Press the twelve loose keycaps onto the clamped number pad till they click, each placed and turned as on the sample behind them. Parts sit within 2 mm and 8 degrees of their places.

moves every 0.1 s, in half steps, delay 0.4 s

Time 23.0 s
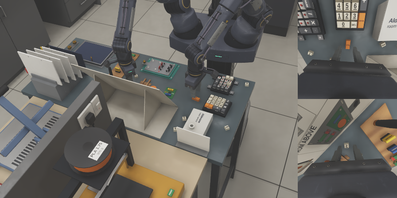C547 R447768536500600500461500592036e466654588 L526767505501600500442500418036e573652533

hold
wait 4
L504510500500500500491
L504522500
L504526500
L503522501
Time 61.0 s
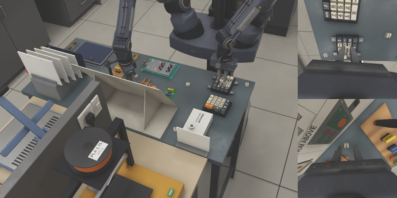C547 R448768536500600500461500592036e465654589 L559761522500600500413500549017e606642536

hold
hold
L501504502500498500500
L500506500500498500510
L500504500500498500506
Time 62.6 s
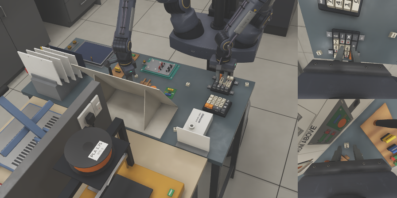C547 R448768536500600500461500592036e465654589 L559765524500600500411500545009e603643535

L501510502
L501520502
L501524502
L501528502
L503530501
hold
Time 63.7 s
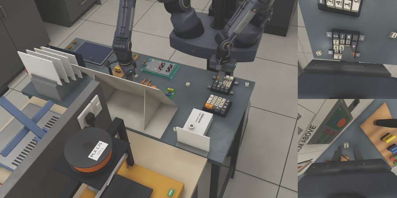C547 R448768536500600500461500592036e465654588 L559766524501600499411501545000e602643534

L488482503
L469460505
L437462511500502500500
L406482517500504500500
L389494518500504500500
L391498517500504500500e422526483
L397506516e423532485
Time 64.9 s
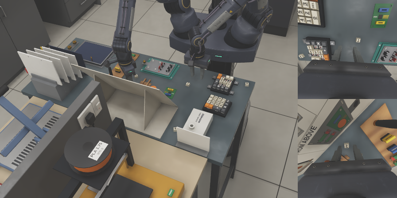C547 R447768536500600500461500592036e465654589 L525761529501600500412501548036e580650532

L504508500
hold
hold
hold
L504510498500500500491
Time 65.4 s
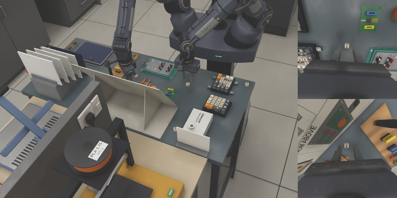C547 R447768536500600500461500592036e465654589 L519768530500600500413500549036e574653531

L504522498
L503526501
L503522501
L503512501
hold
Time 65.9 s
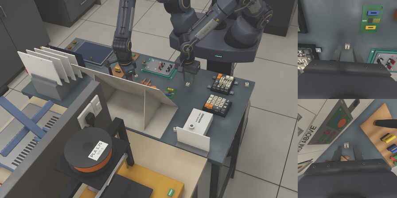C547 R447768536500600500461500592036e465654589 L519770529501600500413501549036e573655531

hold
L503498501500500500485
hold
hold
hold
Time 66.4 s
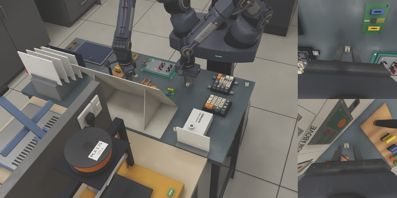C547 R447768536500600500461500592036e465654589 L519774529501600500413500549027e571656530

L503498501501500502493
L501486502
L503472501
L503448501
L512434501
L545442497
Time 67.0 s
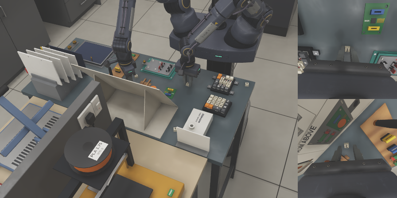C547 R447768536500600500461500592036e465654589 L519773529500600501413500549017e572655530

L584464490499498498500
L607484488
L610496489500498500500
L611500488
L610500489500498500500
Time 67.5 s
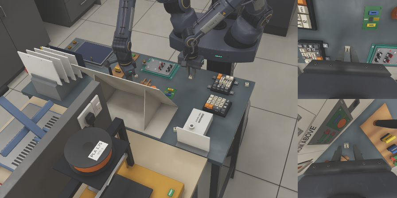C547 R447768536500600500461500592036e465654589 L526760529500600500413500549017e581649533

L610500489
L600504492
L574518494499498498500e541500503
L548528495e516508488
L523526498e497510484
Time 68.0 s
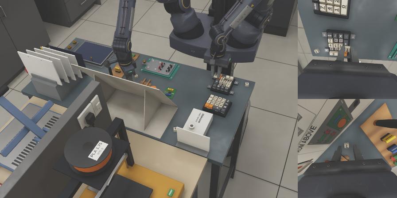C547 R448768536500600500461500592036e465654589 L558759525500600500412500547017e607640538

L507518501e490506487
L501510502e491504491
Le496502495
hold
hold
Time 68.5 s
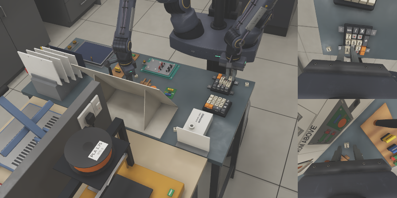C547 R448768536500600500461500592036e465654589 L569765524500600500411500546017e611641537

L501502502
L501508502500502500500
L501510502
L501508502500500500510
L501504502500500500506
hold
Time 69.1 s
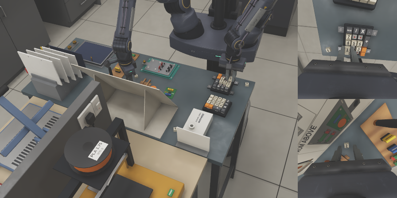C547 R448768536500600500461500592036e465654589 L569766524500600500412500547017e610642536

hold
hold
hold
hold
L503488501
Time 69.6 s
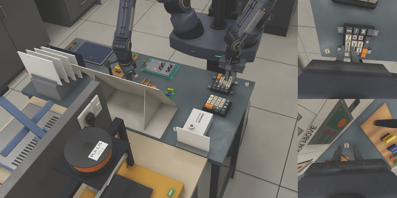C547 R448768536500600500461500592036e465654589 L569768524501600500412500547027e609642535

L503480501500500500477
L501484502
hold
hold
hold
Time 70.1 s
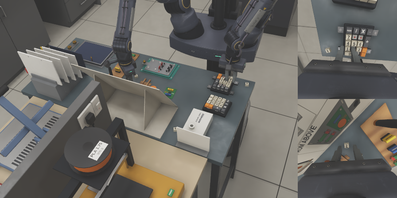C547 R448768536500600500461500592036e465654589 L569766524501600500412501547016e610642536

L503510501
L503520501
L501524502
L501528502
L501530502501500502500
hold
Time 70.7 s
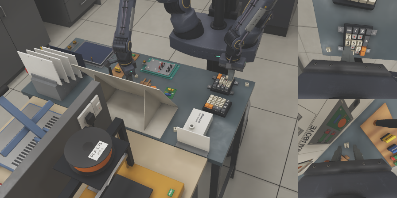C547 R448768536500600500461500592036e465654589 L569766524501600500412501547000e610642536

hold
hold
L501516502
L499502498500502500540
L485478487498510501540
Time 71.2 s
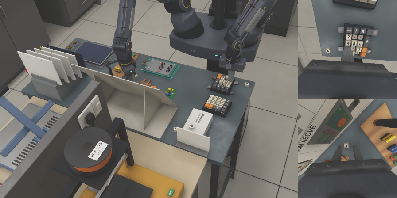C547 R448768536500600500461500592036e465654588 L569766524500600499412500547000e610642536

L463456468497520503540
L437458445495536504540
L415478427492552506540
L405494418493556508540
L404496416493556510535
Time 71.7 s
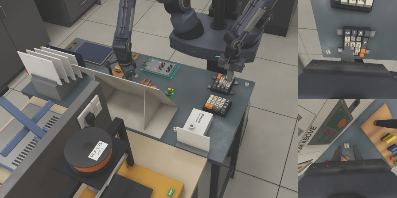C547 R447768536500600500461500592036e465654589 L566762520500600499416500554000e612642537

L403494415493558510500
L404494416493558510500
L402496415496558511500
L401496414496558511500
L404498416497558512500
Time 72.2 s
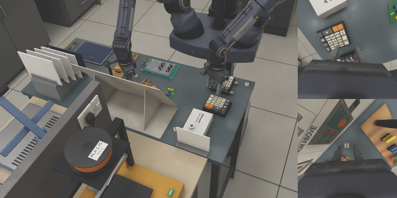C547 R448768536500600500461500592036e465654589 L541759499491600496452500588058e603651524

L405498418499558512500
L414506423499552512500
L422512432500546509500
L445526453499534507500
L472540478500518504500
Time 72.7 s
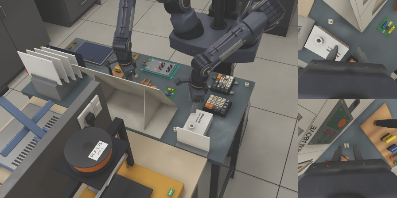C547 R448768536500600500461500592036e465654589 L514758475481598502505499600058e591673508

L492536493
L499524498498500501500
L503512501
hold
hold
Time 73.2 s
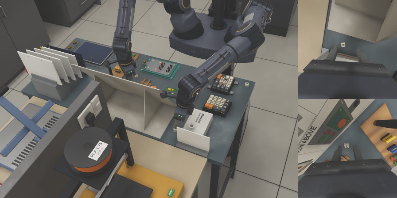C547 R447768536500600500461500592036e465654589 L502766465477597508530499595058e578691505

L499510503
L495522503
L493526503
L497520503
L500512504
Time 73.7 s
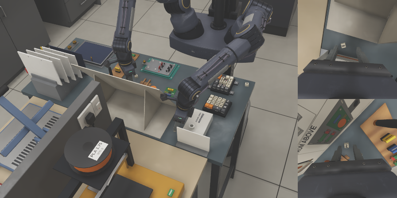C547 R447768536500600500461500592036e465654589 L502768465477597507529500596058e578692504

hold
hold
L503498501500500500460
L503498501500500500460
L501498502500500500460
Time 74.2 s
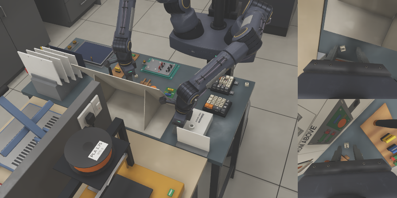C547 R447768536500600500461500592036e465654589 L500773465477597507529500596058e576695504

hold
L503498501500500500463
L503498501
hold
hold
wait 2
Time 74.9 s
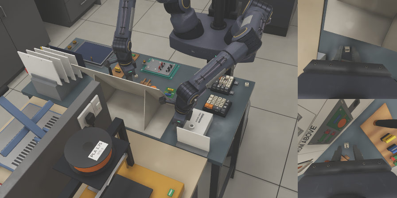C547 R447768536500600500461500592036e465654589 L500773465477597507529500596018e576695504

L504486500498500501493e507502497
L508470498e510492498
L514446498500500500504
L520432500500494500500
L534442517500466500500
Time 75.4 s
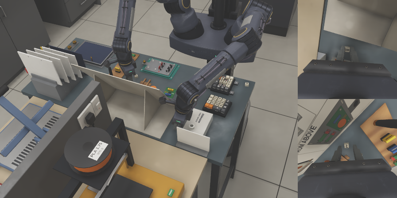C547 R447768536500600500461500592036e465654589 L500773465477597507530500596017e577695504

L553462537500438500500
L560480554500420500500
L562492562500408500500
L559498565503406501500
L561500565503404501500
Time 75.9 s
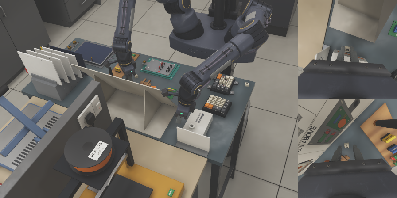C547 R447768536500600500461500592036e465654589 L506760467476597502513501599017e587679506

L562500564502404499500e488430565
L563500566502402499500
L566500562502404499500
L568500561500404500500
L570500560500402500500
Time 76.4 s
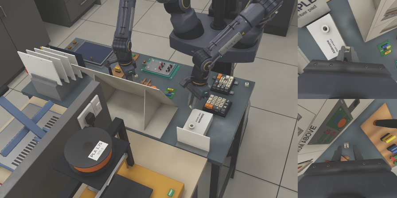C547 R447768536500600500461500592036e465654589 L521758481480597485441500581017e592659518

L569500559502404499500
L569500559502404499500
L569500559500406500500
L569502559500406500500e496484530
L566504558500408500500e499488522
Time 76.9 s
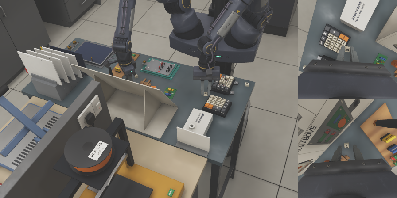C547 R447768536500600500461500592036e465654589 L540758499501597476400500494017e586642540

L554516546502426499500e491498513
L537528533502448499500e481508502
L519528518500472500500e480510494
L508520507
L503510501
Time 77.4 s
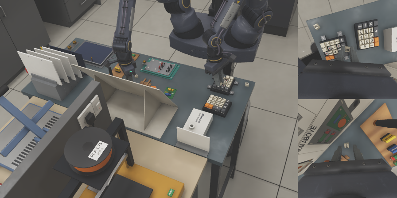C547 R448768536500600500461500592036e465654589 L558759514519597485439500421017e584638549

hold
L501500502500500500500
hold
hold
L500502500500498500500
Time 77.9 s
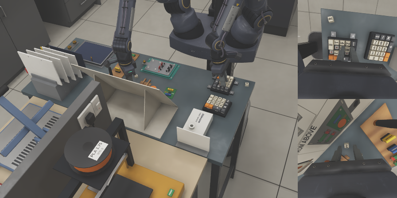C547 R447768536500600500461500592036e465654589 L561765517521597489454500411017e581640548

L500504500500496500510
L501504502500496500506
hold
hold
L503498501
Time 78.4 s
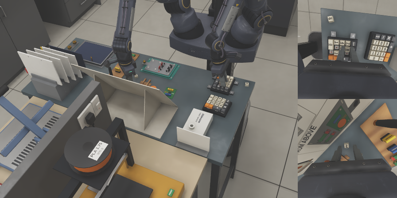C547 R447768536500600500461500592036e465654589 L561765517522597489455500411017e580641547

hold
hold
L503496501
L503490501
L501492502505500511500
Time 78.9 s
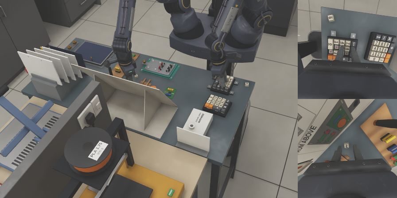C547 R447768536500600500461500592036e465654589 L561765517522597490456500410023e580641547

L499498503510500522500
L501502502513500527500
L499502503513500529500
L499500503509500520500
hold
L501498502501500502500
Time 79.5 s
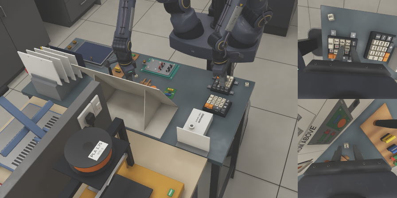C547 R447768536500600500461500592036e465654589 L561764517514599493456500410023e586640546

L503498501501500502477
hold
L501500502
hold
hold
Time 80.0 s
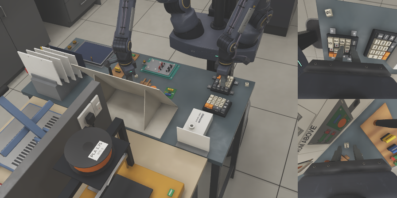C547 R447768536500600500461500592036e465654589 L560765518500600500456500410023e595640542

hold
hold
L503508501
L503518501
L503524501
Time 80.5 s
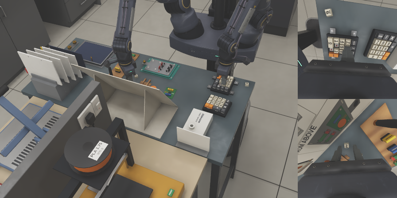C547 R447768536500600500461500592036e465654589 L560765518500600500456500410000e595640541

L501528502
L501530502
hold
L501530502502500499500
hold
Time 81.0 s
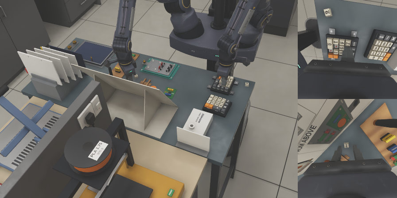C547 R448768536500600500461500592036e465654589 L561766518500600500456499410000e594640540

L501528502
L501520502
L503508501500500500536
L512486503500498500500
L528462504500494500500
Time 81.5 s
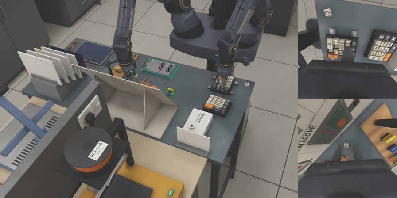C547 R448768536500600500461500592036e465654588 L561766518500600500456500410000e593641540

L562460511501484502500
L594478514499476503500
L608498514500472500500
L603510514500472500500
L573524510499480498500
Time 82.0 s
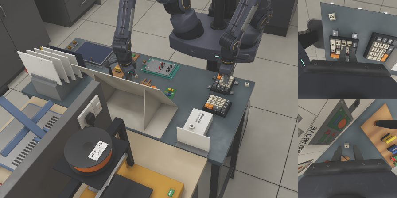C547 R447768536500600500461500592036e465654589 L567761518500600500461500408023e602637545

L534534506
L511532504
L503522503500500500500
L503512501
hold
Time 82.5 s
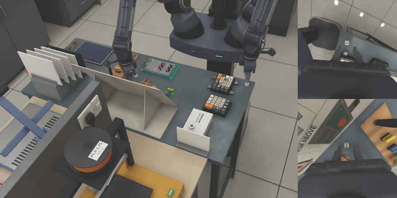C547 R448768536500600500461500592036e465654589 L588765521500600500479500402036e611636548

hold
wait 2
L501510502500500500491
L501522502
L501526502
L501522502
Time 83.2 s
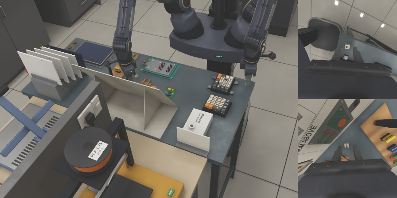C547 R448768536500600500461500592036e465654589 L589768521500600500479500402036e609637545

L501512502
hold
hold
L501500502500500500478
hold
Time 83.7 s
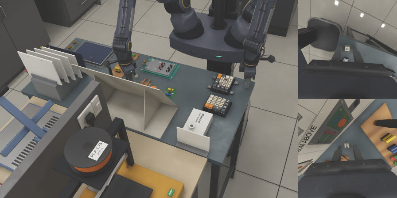C547 R448768536500600500461500592036e465654589 L589773521500600500479500402036e604640540

hold
hold
L501500502500500500493
hold
hold
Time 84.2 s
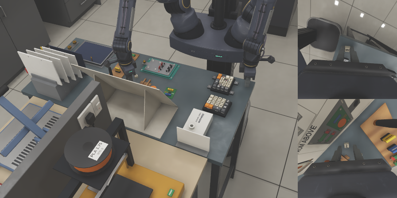C547 R448768536500600500461500592036e465654589 L589774521500600500479500402017e604640539

L502486499
L502470499
L501450502500504500500e548478546
L496434502500514500500e560476558
L486444502500546500500
L476470500500578500500
L471486498500592500500
L469492499500596500500
